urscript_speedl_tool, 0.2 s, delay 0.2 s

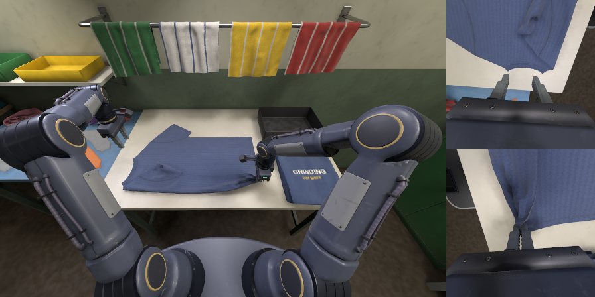R 164 639 372, -1 100 1, 0 -1 100, 4. L -448 506 487, 0 100 0, 0 0 -100, 45. Base. Head 0 49. Camera 1509, 0 75 66, 100 0 0

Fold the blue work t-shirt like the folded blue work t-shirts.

speedl(in_tool([-0.011, -0.057, -0.074, 0.00, 0.00, 0.00]), a=5) # right
rq_move(243) # right
speedl(in_tool([0.000, 0.000, 0.000, 0.00, 0.00, 0.00]), a=5) # left
rq_move(150) # left
set_base([0.000, 0.000, 0.00])
set_head([0.00, 0.00])
